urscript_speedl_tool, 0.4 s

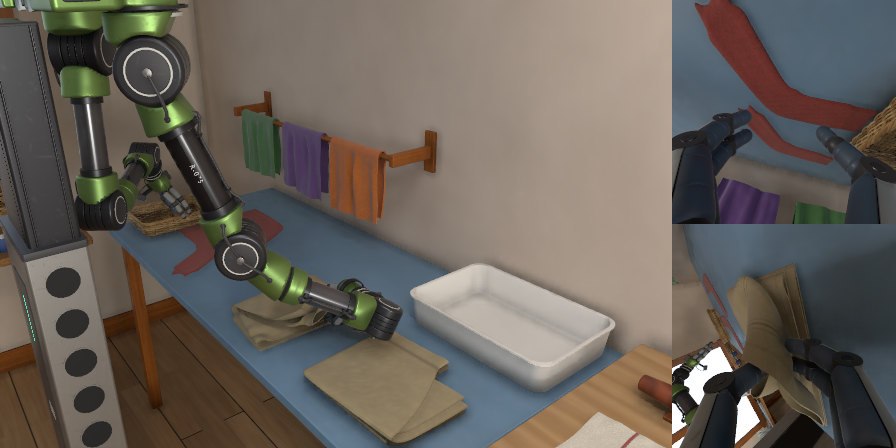R -38 758 1299, -47 60 64, 21 79 -58, 1, tips 0 -9 142, 12 9 144, -12 10 144. L -520 670 1785, 44 89 12, -59 18 79, 70, tips 0 44 145, 12 -43 147, -12 -43 147. Base. Camera 811, -1 38 93, 100 3 0

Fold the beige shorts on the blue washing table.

speedl(in_tool([-0.001, -0.006, -0.011, 0.00, 0.00, 0.00]), a=5) # right
rq_move(153) # right
set_thumb([0.000, -0.051, 0.009]) # right
set_index([0.000, 0.042, 0.006]) # right
set_middle([0.000, 0.057, 0.004]) # right
speedl(in_tool([0.000, 0.000, 0.000, 0.00, 0.00, 0.00]), a=5) # left
rq_move(112) # left
set_thumb([0.000, 0.000, 0.000]) # left
set_index([0.000, 0.000, 0.000]) # left
set_middle([0.000, 0.000, 0.000]) # left
set_base([0.000, 0.000, 0.000])
